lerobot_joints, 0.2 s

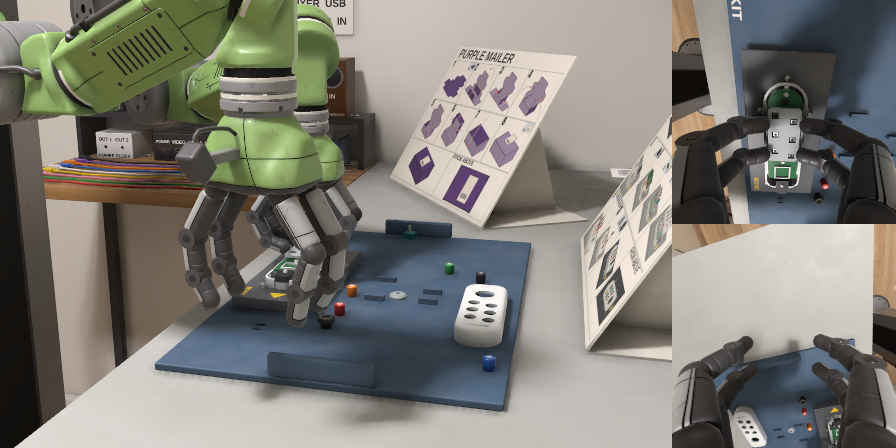R joints 16 -22 81 53 121 146 -62, 460 -308 108, 0 0 -100, -97 22 0, 67, tips 18 -42 147, 18 41 147, -18 42 146, -18 -41 147. L joints -30 -26 62 74 125 142 -24, 387 21 43, 0 0 -100, 100 3 0, 28, tips 18 22 130, 18 -22 130, -18 -22 130, -18 21 130. Torso joints 705. Base. Camera 692 -898 331, -27 93 -25, 96 28 -1
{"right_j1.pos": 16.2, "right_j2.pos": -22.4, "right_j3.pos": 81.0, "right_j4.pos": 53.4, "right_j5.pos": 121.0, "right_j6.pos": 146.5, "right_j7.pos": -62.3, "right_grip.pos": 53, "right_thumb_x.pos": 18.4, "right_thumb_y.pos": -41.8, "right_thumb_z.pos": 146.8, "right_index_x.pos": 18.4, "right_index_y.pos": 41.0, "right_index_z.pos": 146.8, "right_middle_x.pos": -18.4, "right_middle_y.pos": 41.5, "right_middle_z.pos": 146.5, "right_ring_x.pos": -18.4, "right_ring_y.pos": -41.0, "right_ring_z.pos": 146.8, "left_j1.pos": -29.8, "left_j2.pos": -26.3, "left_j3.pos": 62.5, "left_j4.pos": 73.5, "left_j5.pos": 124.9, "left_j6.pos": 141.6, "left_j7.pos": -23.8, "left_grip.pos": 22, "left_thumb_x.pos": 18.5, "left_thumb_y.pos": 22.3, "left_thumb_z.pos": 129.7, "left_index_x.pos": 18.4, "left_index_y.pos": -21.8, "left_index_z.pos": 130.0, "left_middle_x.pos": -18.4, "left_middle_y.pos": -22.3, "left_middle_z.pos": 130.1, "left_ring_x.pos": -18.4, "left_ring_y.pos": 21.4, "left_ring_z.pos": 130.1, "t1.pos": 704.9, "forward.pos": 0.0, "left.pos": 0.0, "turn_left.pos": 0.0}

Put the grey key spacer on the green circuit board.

{"right_j1.pos": 16.2, "right_j2.pos": -22.7, "right_j3.pos": 81.3, "right_j4.pos": 53.5, "right_j5.pos": 120.9, "right_j6.pos": 146.6, "right_j7.pos": -62.4, "right_grip.pos": 53, "right_thumb_x.pos": 18.4, "right_thumb_y.pos": -41.9, "right_thumb_z.pos": 146.8, "right_index_x.pos": 18.4, "right_index_y.pos": 41.3, "right_index_z.pos": 146.8, "right_middle_x.pos": -18.4, "right_middle_y.pos": 40.9, "right_middle_z.pos": 146.8, "right_ring_x.pos": -18.4, "right_ring_y.pos": -41.3, "right_ring_z.pos": 146.8, "left_j1.pos": -30.0, "left_j2.pos": -26.7, "left_j3.pos": 63.6, "left_j4.pos": 73.3, "left_j5.pos": 124.0, "left_j6.pos": 142.7, "left_j7.pos": -24.4, "left_grip.pos": 10, "left_thumb_x.pos": 18.5, "left_thumb_y.pos": 18.5, "left_thumb_z.pos": 128.0, "left_index_x.pos": 18.4, "left_index_y.pos": -14.7, "left_index_z.pos": 127.2, "left_middle_x.pos": -18.4, "left_middle_y.pos": -14.2, "left_middle_z.pos": 127.3, "left_ring_x.pos": -18.4, "left_ring_y.pos": 12.5, "left_ring_z.pos": 126.5, "t1.pos": 704.9, "forward.pos": 0.1, "left.pos": -0.2, "turn_left.pos": 0.0}
